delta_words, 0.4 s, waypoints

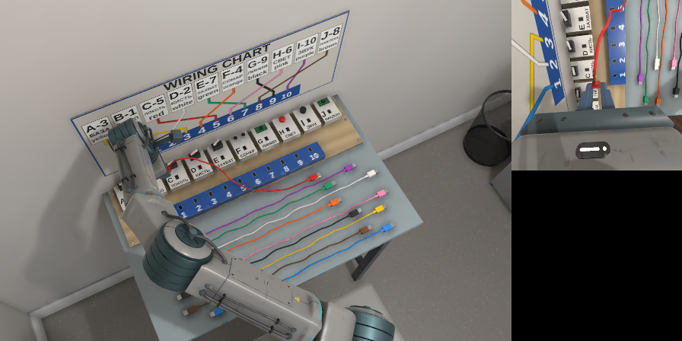R -226 1190 569, 19 97 11, 44 2 -90, 14. Base. Camera 1358, 1 90 43, 100 -1 0

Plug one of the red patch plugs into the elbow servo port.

R right 4 down 59 away 31 tipaway 10 tipright 19 close 14 B500500500
